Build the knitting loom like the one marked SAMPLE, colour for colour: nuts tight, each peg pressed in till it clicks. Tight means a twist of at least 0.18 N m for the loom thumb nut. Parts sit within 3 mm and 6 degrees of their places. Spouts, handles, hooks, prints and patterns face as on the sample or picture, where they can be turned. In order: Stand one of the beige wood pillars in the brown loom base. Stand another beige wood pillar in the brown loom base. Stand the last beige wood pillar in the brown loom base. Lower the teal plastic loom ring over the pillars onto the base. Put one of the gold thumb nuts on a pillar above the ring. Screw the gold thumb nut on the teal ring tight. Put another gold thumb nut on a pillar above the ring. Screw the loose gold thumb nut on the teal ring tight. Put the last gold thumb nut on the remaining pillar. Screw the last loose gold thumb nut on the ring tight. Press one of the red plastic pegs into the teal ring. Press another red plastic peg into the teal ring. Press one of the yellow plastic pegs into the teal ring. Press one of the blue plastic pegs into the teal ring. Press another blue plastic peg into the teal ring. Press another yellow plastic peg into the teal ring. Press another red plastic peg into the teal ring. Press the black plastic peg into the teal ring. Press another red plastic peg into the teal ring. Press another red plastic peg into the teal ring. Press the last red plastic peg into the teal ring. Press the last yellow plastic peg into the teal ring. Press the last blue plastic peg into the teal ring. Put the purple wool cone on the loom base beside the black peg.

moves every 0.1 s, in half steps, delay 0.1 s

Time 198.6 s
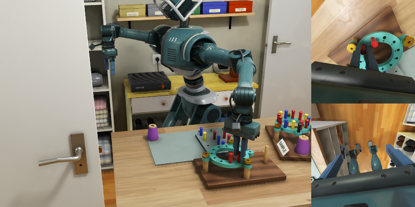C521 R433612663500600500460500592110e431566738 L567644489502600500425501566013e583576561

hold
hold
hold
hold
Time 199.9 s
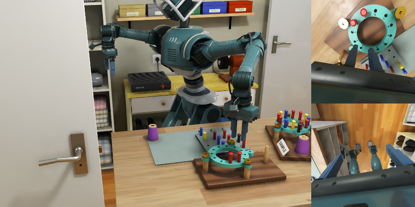C521 R433612663500600500460500592110e431566737 L570635507503600500429502571027e597561572

L516528610502508502500
L516530610502508500500e540466562
L514538598502508500500e532478550
L510546580500508500500e522488536
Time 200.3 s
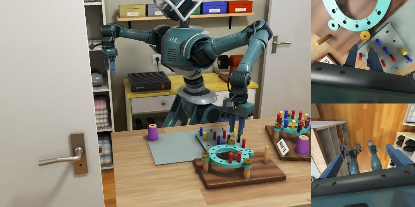C521 R433612663500600500460500592110e431566737 L574641529502600500434501575027e606551585

L508548550500506500500e508498514
L504540522
L500524506
hold
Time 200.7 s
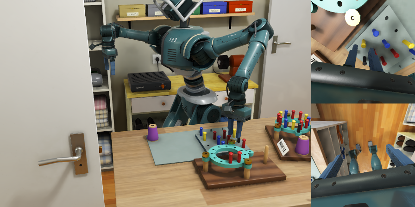C521 R433612663500600500460500592110e431566738 L575650539502600500436501577027e609550589

hold
hold
L500516498
L500530498
L500538500
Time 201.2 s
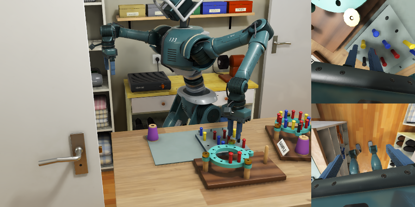C521 R433612663500600500460500592110e431566738 L575651539502600500436501577027e608551588

L500532500
L500520500
hold
hold
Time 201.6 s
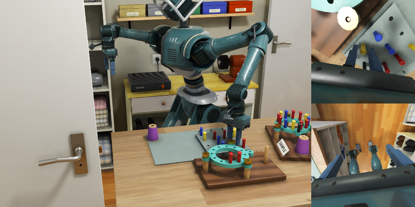C521 R433612663500600500460500592110e431566738 L575658539502600500436501577027e607553585

L500500500500500500472
hold
hold
hold
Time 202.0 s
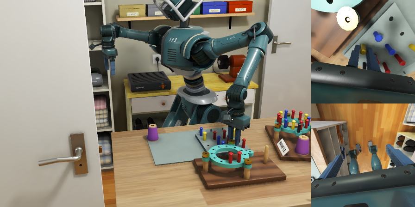C521 R433612663500600500460500592110e431566738 L575658539502600500436501577014e607553585

hold
hold
L500482500
L500460500
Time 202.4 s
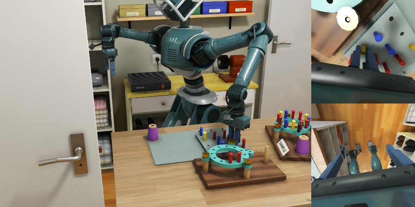C521 R433612663500600500460500592110e431566738 L575658539502600500436501577013e607553585

L500430498
L498412494500504500500
L488406476502512500500e508486520
L478414454502518500500
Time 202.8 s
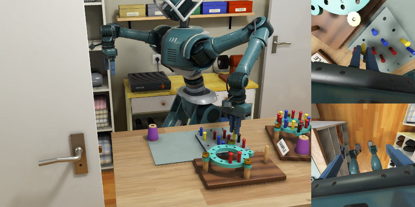C521 R433612663500600500460500592110e431566737 L575643537502600500438501578013e609548590

L466440428500522500500
L458470408500524500500
L454494400500522500500
L452504396500522500500
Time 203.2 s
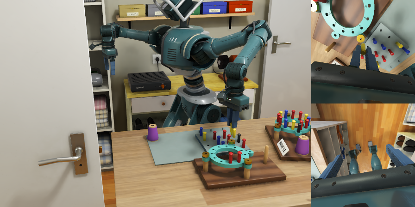C521 R433612663500600500460500592110e431566738 L567632522502600501451500587013e605551584

L452508396498522500500
L452510396498524500500
L454512400498522500500
L460514412498520500500
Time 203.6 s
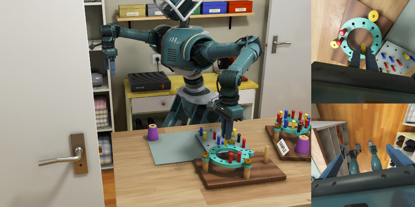C521 R433612663500600500460500592110e431566738 L557633501502600501465500594013e592564568

L474524440498512500500
L488530468498506498500
L496520488
hold
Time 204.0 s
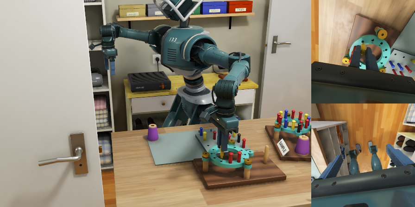C521 R433612663500600500460500592110e431566738 L552638490502600501473500596013e580579560

hold
hold
L500504498
L500506498
L500512498
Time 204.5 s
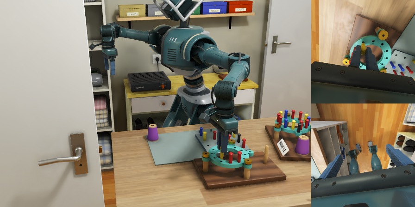C521 R433612663500600500460500592110e431566738 L552639490502600500473500596013e580580559

L500516500
L500520500
L500520500
L500524500
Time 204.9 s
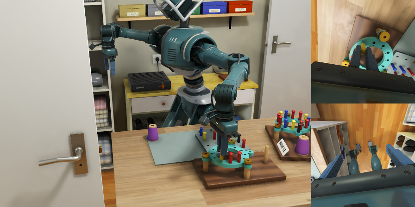C521 R433612663500600500460500592110e431566738 L552642490502600500473500596013e579580559

L500526500
hold
hold
L500518498
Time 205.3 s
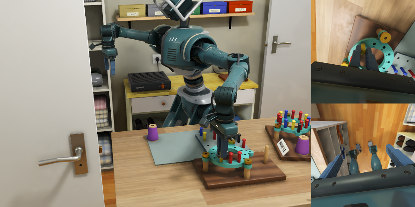C521 R433612664500600500460500592110e431566738 L552644490502600499472501596013e579580559

hold
hold
L500508498
L500502498502502500510
L500500498502502500508
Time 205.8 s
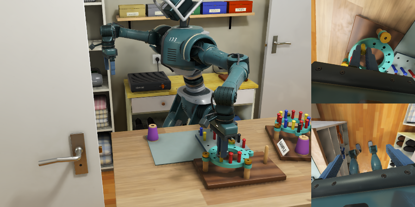C521 R433612663500600500460500592110e431566738 L552644490502600500472501596013e579581559

L500498500500500500500
hold
L500496500
L500482500
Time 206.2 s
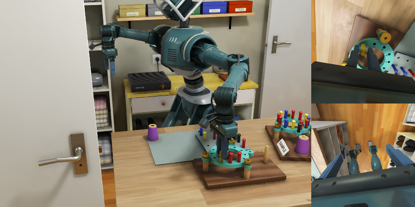C521 R433612663500600500460500592110e431566738 L552644490502600500473500596021e579581559

L502462504500498500506
L508446526500494500500
L514444554500488500500e558426534
L520464584500480500500e574410552
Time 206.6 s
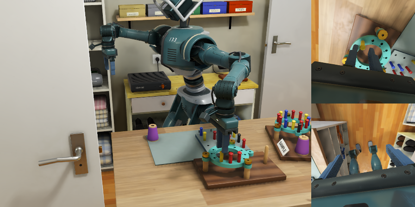C521 R433612663500600500460500592110e431566738 L552638490502600500472500596027e582577560

L524492604500476500500e576414564
L528512614502476500500
L528516614502476502500
L526522610502476502500
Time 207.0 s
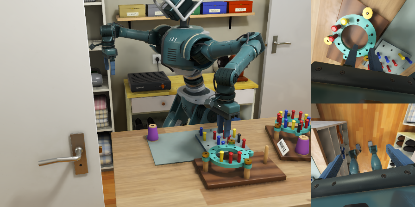C521 R433612663500600500460500592110e431566738 L558633511503600499457502590027e597559572

L524532606502476500500
L518556584502480500500
L514572560502486500500
L508568532
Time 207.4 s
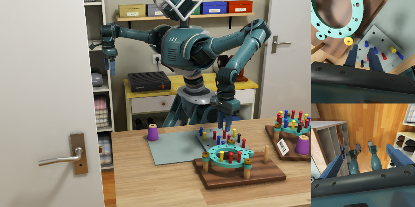C521 R433612663500600500460500592110e431566737 L563640532502600500443501582027e604550584

L504550512500498500500
L500526502
hold
hold
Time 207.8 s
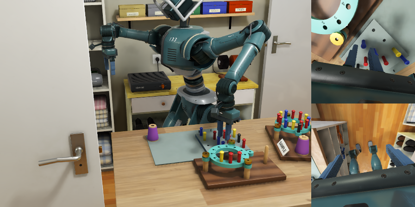C521 R433612663500600500460500592110e431566738 L564651536502600500441501581027e603551582

hold
hold
L500514500
L500530500
L500538500e496520486
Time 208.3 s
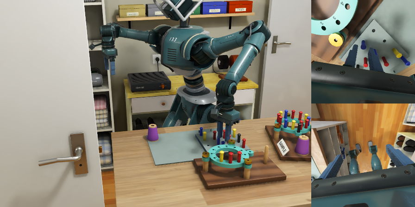C521 R433612663500600500460500592110e431566738 L564652536502600500441501581027e603551582

L500534500
L500520500
hold
hold
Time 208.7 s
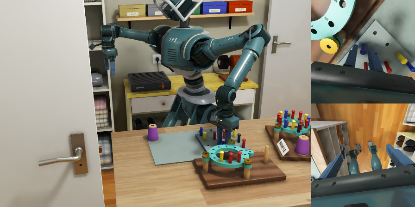C521 R433612663500600500460500592110e431566738 L564658537502600500441501581027e602554579

L500500500500500500472
hold
hold
hold
hold
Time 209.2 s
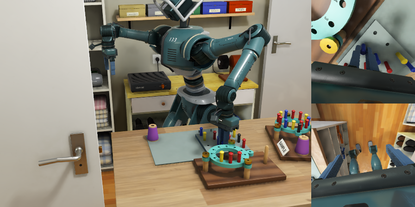C521 R433612663500600500460500592110e431566738 L564658537502600500441501581014e602554579

hold
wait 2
L500484500
L500464500
L500438500
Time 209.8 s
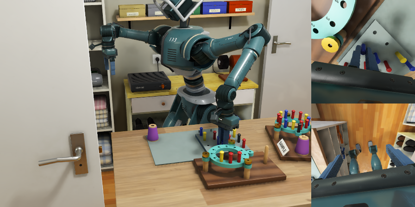C521 R433612663500600500460500592110e431566738 L564656536502600500441501581013e602554579

L500420496500498500500
L504410484500492500500
L508412466502486500500
L514430440502482500500
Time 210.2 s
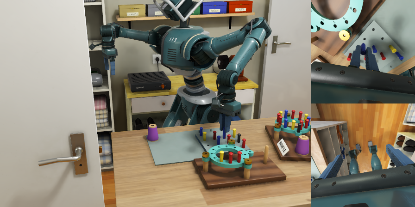C521 R433612663500600500460500592110e431566738 L564639534502600500438501578013e605548585

L518454418500482500500e488518474
L520478404500482500500e480534458
L522492400500482500500
L524500398498482500500
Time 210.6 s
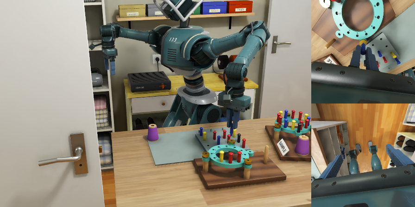C521 R433612663500600500460500592110e431566738 L568631517502600501428500569013e602551581

L522504398498484500500
L520518408498484498500
L518532426498486498500
L512538454498492498500
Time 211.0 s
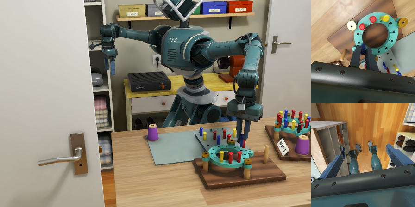C521 R433612663500600500460500592110e431566738 L572633497502600501420501560013e593562569

L506534480
L502522494
hold
hold
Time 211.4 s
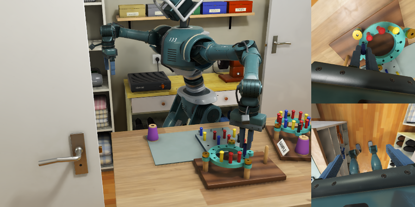C521 R433612663500600500460500592110e431566738 L573638493502600501419501558013e589568565

hold
L500502502
L500506502
L500512502
L500516500
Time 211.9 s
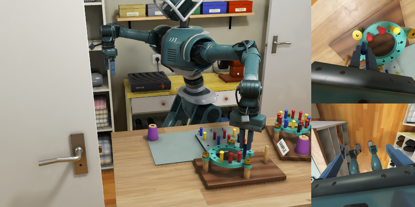C521 R433612663500600500460500592110e431566738 L573639493502600500419502558013e589568565

L498520500
L500522500
L500524500
L500526500
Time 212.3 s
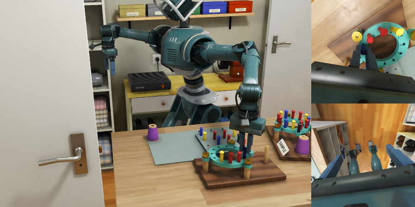C521 R433612663500600500460500592110e431566737 L573643493502600500419502558013e589569565

hold
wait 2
L500510502
L500502502502500500510
L500500502502500500507
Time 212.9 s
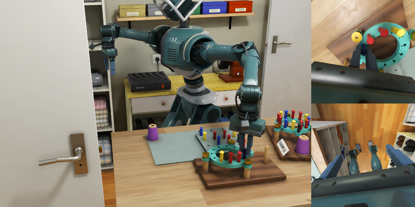C521 R433612663500600500460500592110e431566738 L573643493502600500419502558013e588569564

hold
hold
L500496500
L500484498
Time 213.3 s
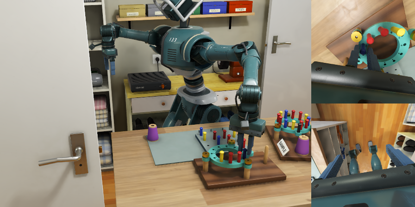C521 R433612663500600500460500592110e431566738 L573643494502600500419501558020e588569565

L500468502500500500507
L496452520500498500500
L490450542500496500500
L486474566500494500500e542448542
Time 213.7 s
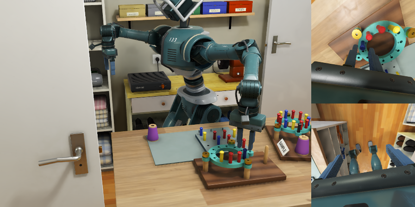C521 R433612663500600500460500592110e431566738 L573638495502600501418501558027e590566566

L482506588500492500500e544450548
L478526598500492500500e538454548
L478528600502492500500
L478528600502492502500
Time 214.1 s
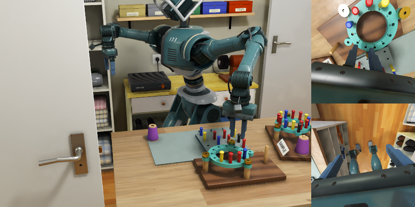C521 R433612663500600500460500592110e431566738 L570636511502600500416502554027e598555576

L480528598502492502500
L480530598502492500500
L478528596500492500500
L480528588500492500500e504478522
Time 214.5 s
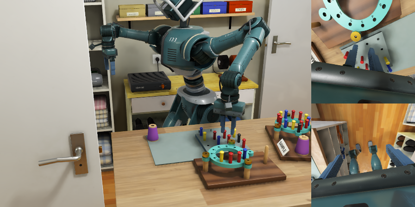C521 R433612663500600500460500592110e431566737 L565642532502600500413501549027e602547584

L482530578502492500500e502486514
L488532552
L494530524
L498518508
